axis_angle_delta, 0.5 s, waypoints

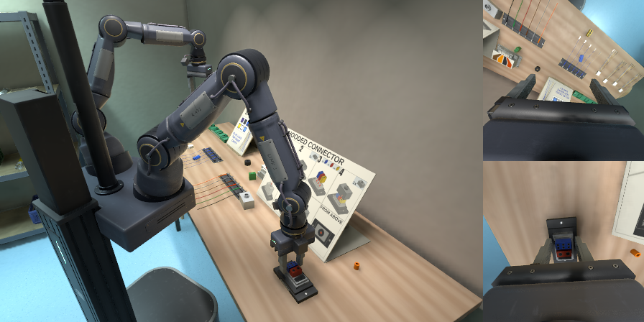R 128 -589 50, 0 0 -100, 88 -47 0, 45. L 510 62 369, 0 0 -100, 0 100 0, 110. Base. Camera -399 -830 669, 71 54 -46, 59 -81 -4

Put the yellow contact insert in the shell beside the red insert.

right position: 0.1 0.3 1.3; rotation: 0.03 0.06 1.00 1.3
left position: 0.0 0.0 0.0; rotation: -0.35 -0.93 0.04 0.1
base: 0.0 0.0 0.0
